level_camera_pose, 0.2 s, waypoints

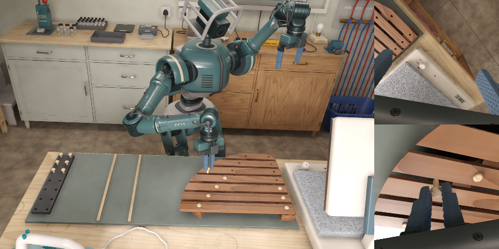R 127 833 980, 6 99 -13, 90 0 44, 15. L 442 501 1263, 0 100 0, 81 0 59, 110. Base. Camera 952, 3 55 84, 100 -5 0
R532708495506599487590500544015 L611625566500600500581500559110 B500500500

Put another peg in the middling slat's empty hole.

R546708495508599489583500556000
